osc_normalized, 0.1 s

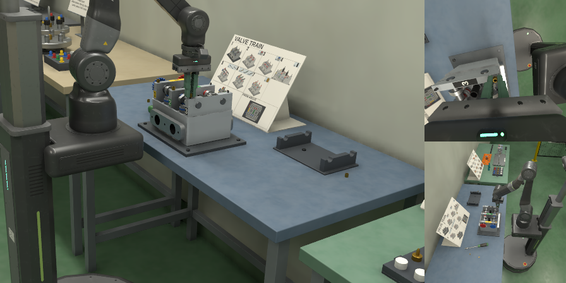R 333 -121 187, -1 1 -100, -99 14 1, 9. Base. Camera -647 -1530 695, 57 74 -36, 81 -59 5

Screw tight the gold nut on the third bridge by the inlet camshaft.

[0.002, 0.000, -0.001, -0.006, 0.002, -0.343, 0.88, 0.000, 0.000, 0.000]
